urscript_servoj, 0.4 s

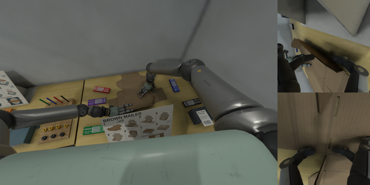R joints 77 11 -120 52 -56 7 26, 610 -151 783, 1 -1 -100, -36 93 -2, 43, tips 0 -31 129, 23 102 130, 0 29 130, -23 102 130. L joints 57 54 -109 108 -12 1 45, 393 74 826, 12 -73 -67, -12 66 -74, 44, tips 0 32 129, 23 -102 129, 0 -30 130, -23 -102 130. Torso joints 824. Base. Head -6 57. Camera 119 -5 1538, 54 -5 -84, -10 -100 0
servoj([1.3379, 0.1920, -2.0976, 0.9124, -0.9762, 0.1282, 0.4612]) # right
rq_move(169) # right
set_thumb([0.000, -0.031, 0.129]) # right
set_index([0.023, 0.102, 0.130]) # right
set_middle([0.000, 0.029, 0.130]) # right
set_ring([-0.023, 0.102, 0.130]) # right
servoj([0.9934, 0.9474, -1.8997, 1.8937, -0.2107, 0.0095, 0.7914]) # left
rq_move(166) # left
set_thumb([0.000, 0.032, 0.129]) # left
set_index([0.023, -0.102, 0.129]) # left
set_middle([0.000, -0.030, 0.130]) # left
set_ring([-0.023, -0.102, 0.130]) # left
set_torso([0.824])
set_base([0.000, 0.000, 0.0000])
set_head([-0.0968, 0.9932])

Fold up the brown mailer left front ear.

servoj([1.3130, 0.1633, -2.1130, 0.8681, -0.9698, 0.1251, 0.4616]) # right
rq_move(150) # right
set_thumb([0.000, -0.032, 0.131]) # right
set_index([0.023, 0.109, 0.120]) # right
set_middle([0.000, 0.037, 0.137]) # right
set_ring([-0.023, 0.109, 0.120]) # right
servoj([1.0120, 0.9461, -1.8886, 1.8873, -0.2336, 0.0230, 0.8087]) # left
rq_move(165) # left
set_index([0.023, -0.103, 0.129]) # left
set_middle([0.000, -0.030, 0.131]) # left
set_ring([-0.023, -0.102, 0.129]) # left
set_torso([0.823])
set_base([0.000, 0.000, 0.0002])
